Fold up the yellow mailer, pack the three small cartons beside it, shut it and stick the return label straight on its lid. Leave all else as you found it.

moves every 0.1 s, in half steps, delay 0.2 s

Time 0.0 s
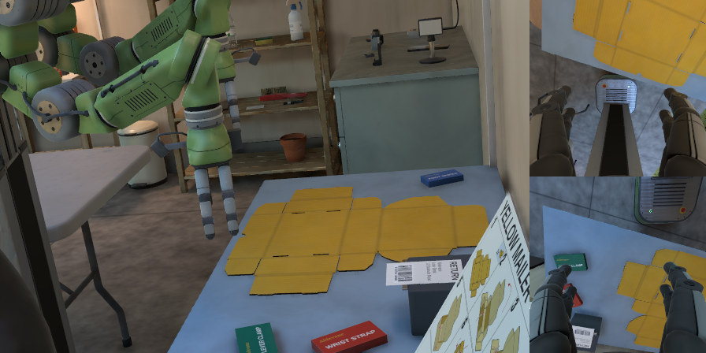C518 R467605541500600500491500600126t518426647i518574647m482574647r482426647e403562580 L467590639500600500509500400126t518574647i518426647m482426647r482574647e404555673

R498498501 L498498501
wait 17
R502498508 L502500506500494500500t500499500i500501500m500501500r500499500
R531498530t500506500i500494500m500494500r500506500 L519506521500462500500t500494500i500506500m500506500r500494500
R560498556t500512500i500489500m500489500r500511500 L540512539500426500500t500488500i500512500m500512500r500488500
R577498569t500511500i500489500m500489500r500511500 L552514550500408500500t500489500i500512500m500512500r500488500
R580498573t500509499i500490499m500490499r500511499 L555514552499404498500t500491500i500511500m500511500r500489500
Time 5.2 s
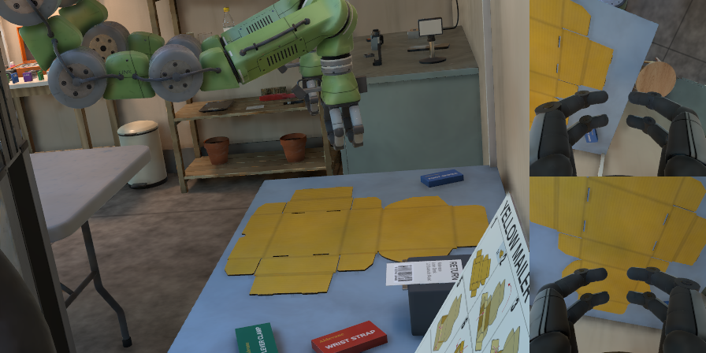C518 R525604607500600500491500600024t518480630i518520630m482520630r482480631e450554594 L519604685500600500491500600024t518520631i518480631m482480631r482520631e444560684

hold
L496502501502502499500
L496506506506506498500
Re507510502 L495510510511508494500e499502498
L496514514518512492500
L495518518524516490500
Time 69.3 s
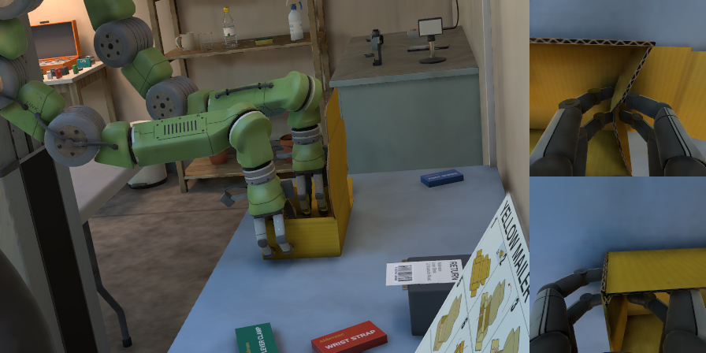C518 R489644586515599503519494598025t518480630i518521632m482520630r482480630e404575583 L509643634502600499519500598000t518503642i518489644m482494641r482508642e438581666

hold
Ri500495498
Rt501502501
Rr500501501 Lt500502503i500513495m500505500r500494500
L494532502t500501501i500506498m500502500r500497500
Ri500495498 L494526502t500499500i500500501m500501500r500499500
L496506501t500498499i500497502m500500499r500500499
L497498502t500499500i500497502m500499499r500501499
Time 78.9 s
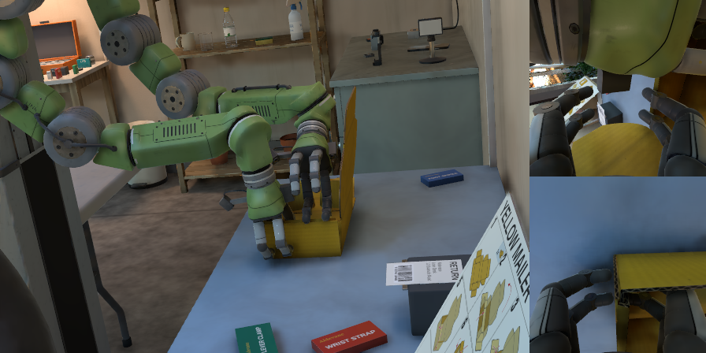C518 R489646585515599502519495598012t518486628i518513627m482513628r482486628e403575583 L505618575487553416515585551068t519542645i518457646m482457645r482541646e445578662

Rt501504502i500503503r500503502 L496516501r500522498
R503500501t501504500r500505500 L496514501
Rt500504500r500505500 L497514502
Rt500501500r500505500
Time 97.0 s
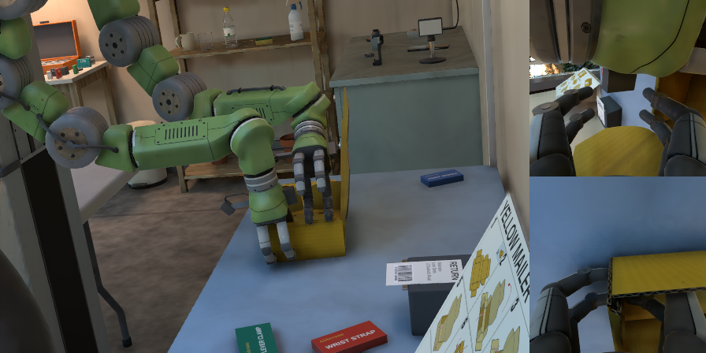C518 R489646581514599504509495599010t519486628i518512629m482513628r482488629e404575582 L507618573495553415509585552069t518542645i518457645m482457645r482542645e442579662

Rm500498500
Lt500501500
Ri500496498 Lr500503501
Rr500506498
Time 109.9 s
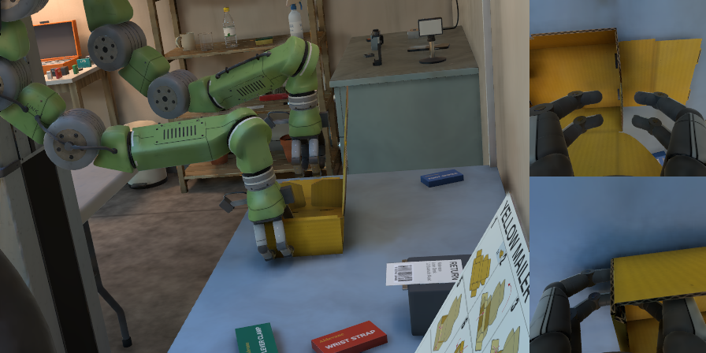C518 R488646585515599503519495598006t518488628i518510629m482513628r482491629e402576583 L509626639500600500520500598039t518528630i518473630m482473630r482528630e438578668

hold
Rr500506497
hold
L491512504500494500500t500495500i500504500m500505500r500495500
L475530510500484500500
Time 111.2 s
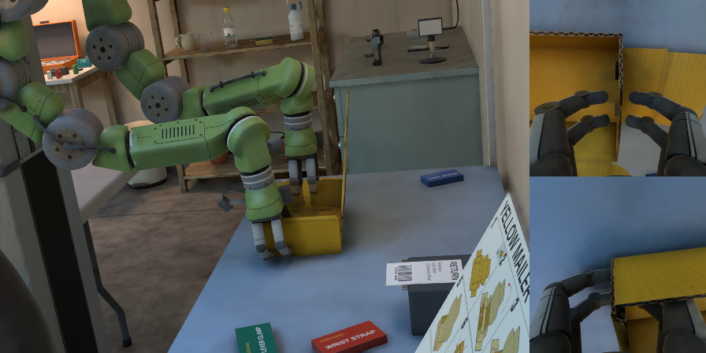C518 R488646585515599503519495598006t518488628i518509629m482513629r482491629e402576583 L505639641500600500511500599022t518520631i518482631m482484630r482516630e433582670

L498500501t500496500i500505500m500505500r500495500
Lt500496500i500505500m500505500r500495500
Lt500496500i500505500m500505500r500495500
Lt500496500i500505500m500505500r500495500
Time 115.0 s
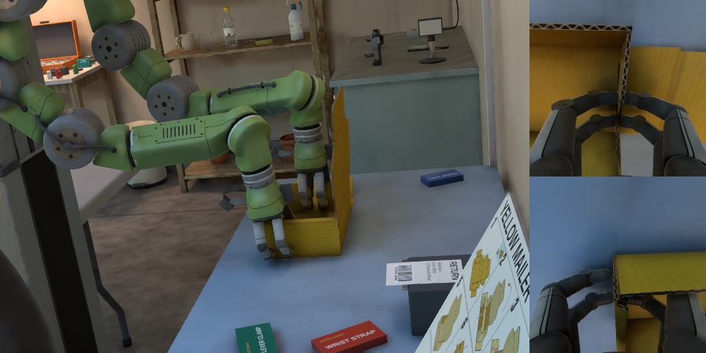C518 R488646585515599503518495598014t518485628i518515630m482515629r482487630e403576583 L509643638501600500520500598000t518509629i518494629m482493630r482508630e438581668

Rt500500501i500499500m500501502r500499501
R500498500t500504503i500501501m500497502r500504501
R499494498
Rm500495500r500505500
Rt500504500m500500499r500505500
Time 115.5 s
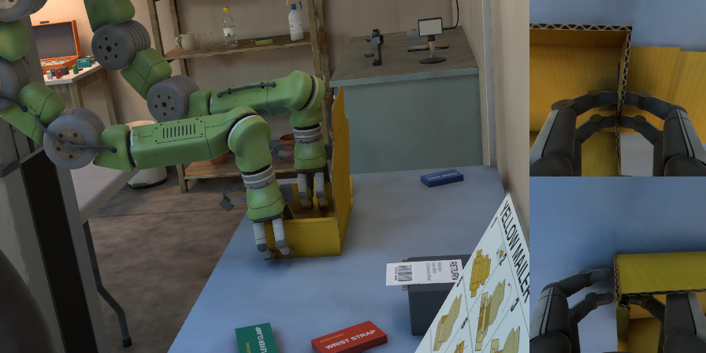C518 R489645585515599503518495598012t518487630i518515630m482515631r482488631e403576583 L509643638501600500520500598000t518509629i518494629m482493630r482508630e438581668

Rt500504500r500501500
Rt500504500
Rt501500499i500497499m500494498r500503498
Rt501501497i500493497m500491496r500507496
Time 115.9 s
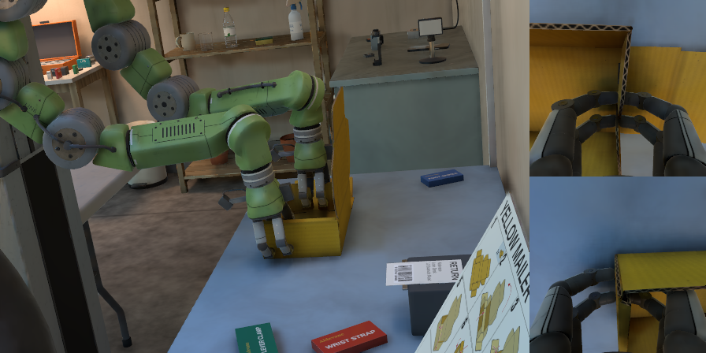C518 R488645584515599503518495598009t518491631i518516631m482515631r482491631e403576583 L509643638501600500520500598000t518509629i518494629m482493630r482508630e438581668

Rt500503496i500491495m500489495r500509494
R500502500i500493496m500491496r500508495
R500506500i500495497
R500506500
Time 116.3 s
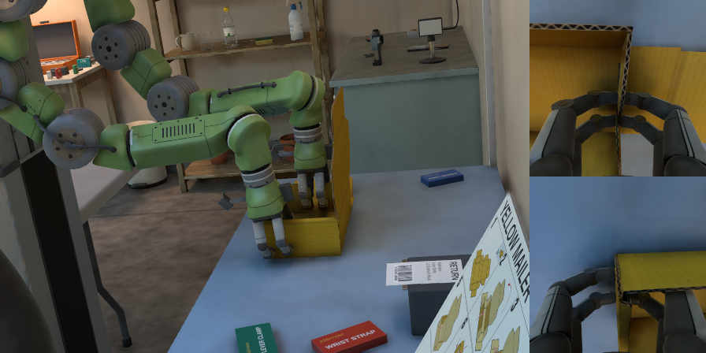C518 R488645584515599503518495598006t518491630i518513629m482512630r482491630e403576583 L509643638501600500520500598000t518509629i518494629m482493630r482508630e438581668

R500508500
R500510500
R500510500m500493497
R500510500r500508497
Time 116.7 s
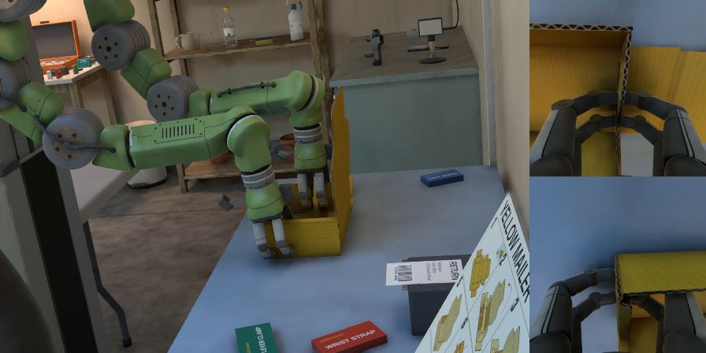C518 R489646584516599503518495598005t518491629i518513629m482512630r482491629e402576583 L509643638501600500520500598000t518509629i518494629m482493630r482508630e438581667

hold
R500510500499500503500
hold
Li500517488m500519486r500480487
R500508500 Lt500495497i500509495m500510494r500490495
R500506500t500502499i500496499m500494498r500507497 L494512502t500501500i500501500m500501500r500499500
R500504500 L495510503i500499500m500499500r500501500
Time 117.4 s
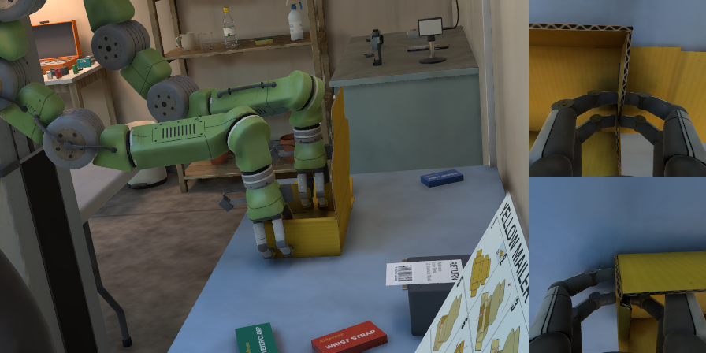C518 R489646584515599502519495598005t518491629i518512629m482512630r482491629e403576583 L509643638501600500520500598000t518509629i518494629m482493630r482508630e438581667

L495508506t500502500i500498500m500498500r500502500
R500502500t500502500i500497499 L496494505t500502500i500497500m500497500r500502500
L499478506t500503500i500496500m500497500r500503500
L499458506t500509501i500489501m500490500r500509500
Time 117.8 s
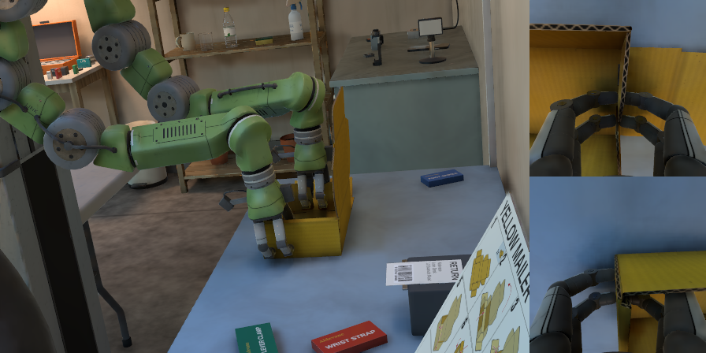C518 R489646584515599502519495598005t518491629i518513629m482512630r482491629e403576583 L509644638500600500520500598002t518511629i518493629m482491630r482510630e438581668

Rm500495498 L498442501t500514501i500484501m500485500r500514500
Rt500502499 L498436501t500517501i500481501m500481500r500518500
L500438500t500516506i500481506m500481506r500519506
L499446477488500503500t500515512i500484512m500484512r500516512
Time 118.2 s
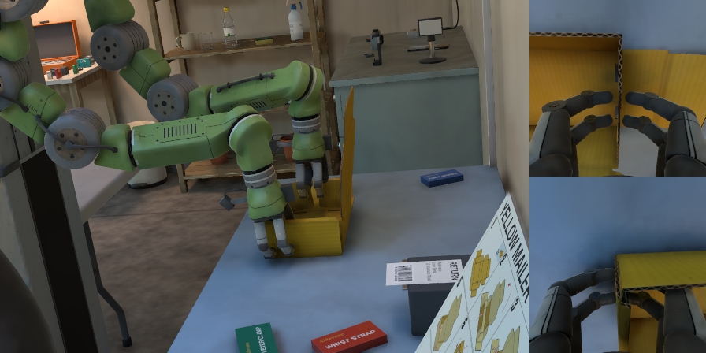C518 R489645584515599502518495598006t518491630i518513629m482512630r482491630e403576583 L509633639500600500520500598031t518525630i518478630m482477631r482523630e438579668

L499452438468500507500t500513514i500486513m500486513r500513513
L498456412456500511500t500508509i500491509r500509509
L499456403452500511500m500496504
L498456402451500510500
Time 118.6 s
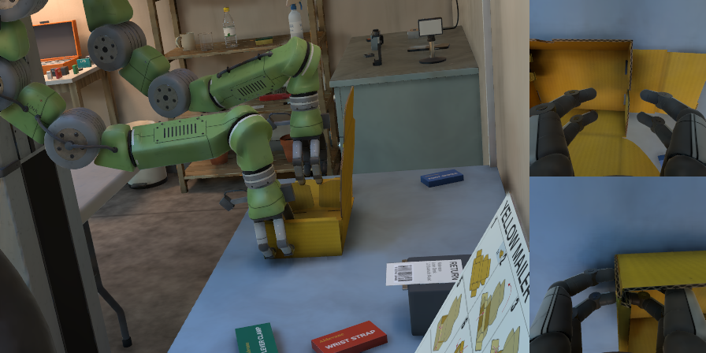C518 R489645584515599502519495598006t518491630i518513629m482512630r482491630e403576583 L509623628497598482520518596068t518542645i518458644m482458644r482542644e440576667

L497458403449500511500
L494466400448500509500
L492476396447500507500
L489488396446500506500
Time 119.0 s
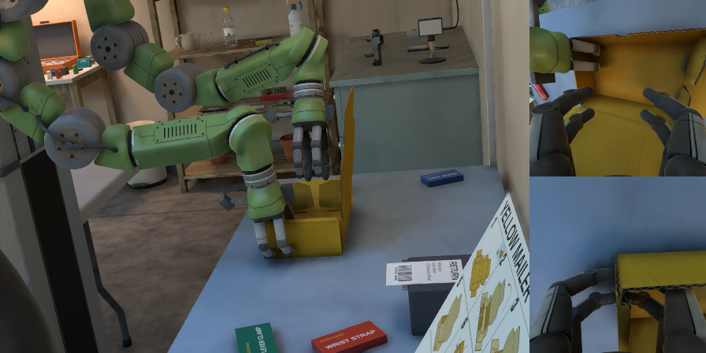C518 R489645584515599502519495598006t518491630i518513629m482512630r482491630e403576583 L508615609490588454517547586070t518543646i518457645m482457645r482543645e444574666

L486496395447500505500
L485510396452500504500
L484524399460500501500
L489526427473500499500
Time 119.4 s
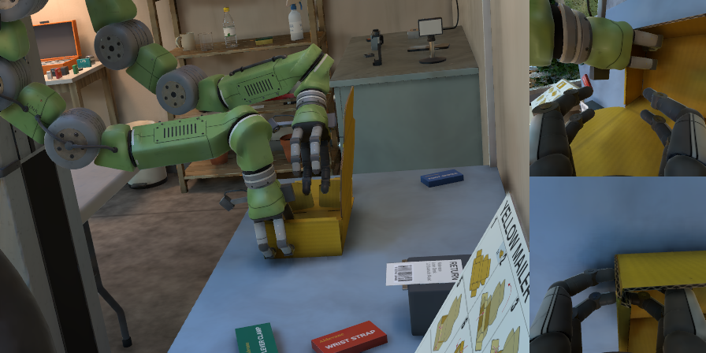C518 R489645584515599502519495598006t518491630i518513629m482512630r482491630e403576583 L506612586487565426515576564070t518543646i518457645m482457645r482543645e444576664

L493520466
L498512494
L499510503
L499508503
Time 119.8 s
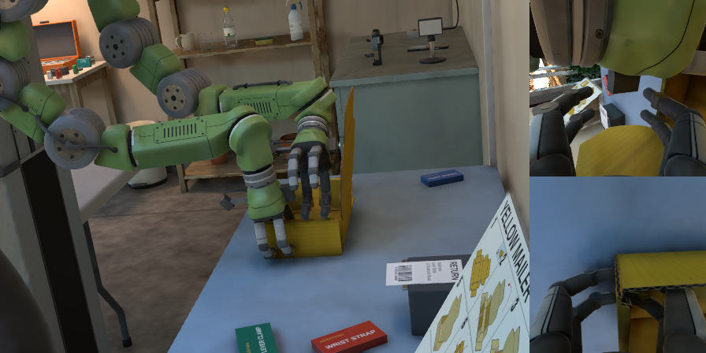C518 R489645584515599502519495598006t518491629i518513629m482512630r482491630e403576583 L504617574486553417515585551070t518543646i518457645m482457645r482543645e445577661

hold
hold
L497500499
Rm500495499r500506497
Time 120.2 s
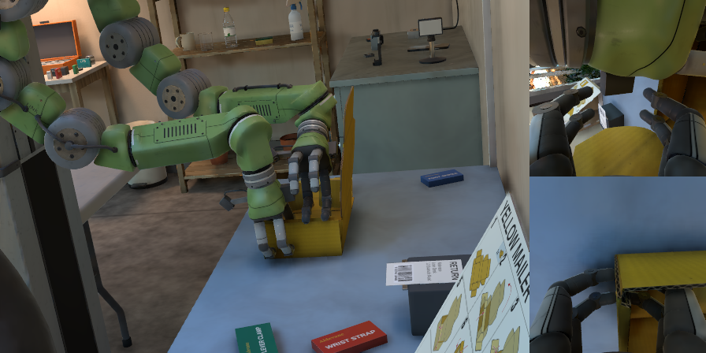C518 R489645584515599502519495598006t518491629i518513629m482512630r482491630e403576583 L504618574486553416515584551070t518543646i518457645m482457645r482542645e445577661

Rt500501500i500498500m500498500r500503499 L498500501
R498502501t500499500i500500501m500499500r500501500 L499500503498498501500
R500500500500498500500i500501500m500501500r500499500 L502502503r500502500
R501500502t500499500i500501500m500501500r500498500 L502502503500498500500
Rt500499500 L501500502500498500500r500504500
hold
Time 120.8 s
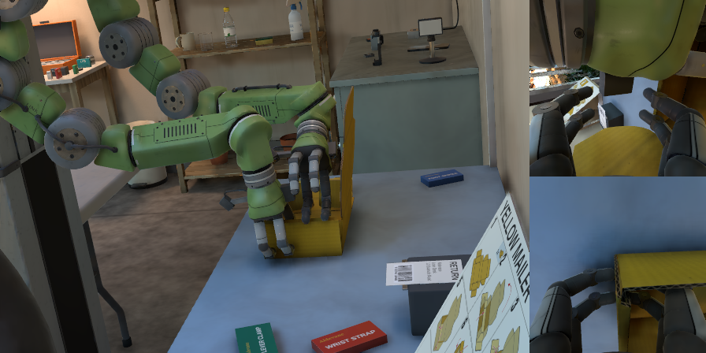C518 R489645584515599503518495598008t518490630i518514630m482514630r482490630e403576583 L505618574487553416515585551070t518543646i518457645m482457645r482541645e444577662

Lr500505501
Ri500500499m500500499
Lr500506501
Rr500501499 Lr500506500
hold
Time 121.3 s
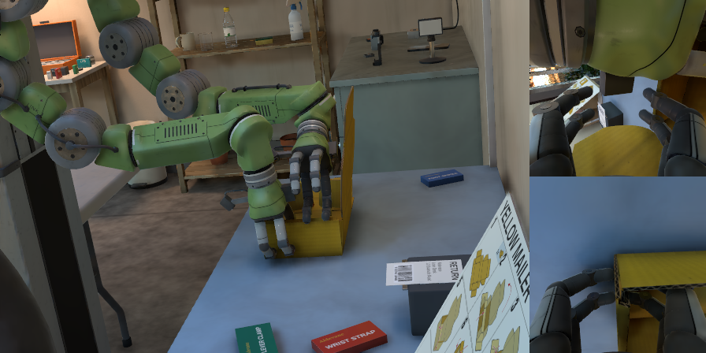C518 R489645585515599502518495598010t518489630i518515629m482515630r482489630e403576583 L505618574487553416514585551070t518543646i518457645m482457645r482541645e444578662

hold
Rr500501500 Lr500506499
hold
R498498501 Lr500507499
L499502503
hold
Rm500499500 Lr500508500
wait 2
R498500501506498498500 Lr500509500
R498500501513498498500
R498500501519496496500
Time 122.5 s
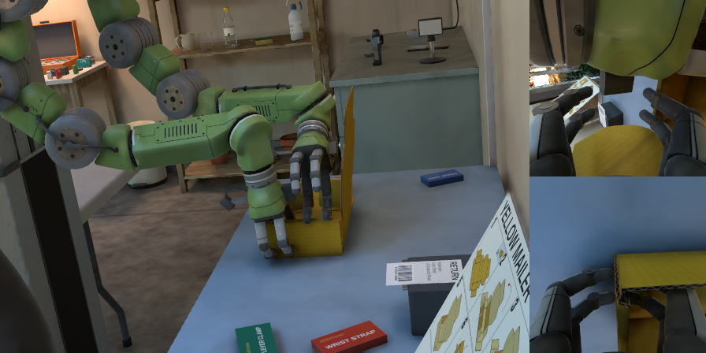C518 R489645585515599504517493598010t518489630i518515629m482514630r482489630e403576583 L505618574487553416514585551070t518543646i518457645m482457645r482542645e444578662

R498502501521496495500 L498502501r500509500
R498502501515498497500
Lr500509500
R500500500502500499500 Lr500509500
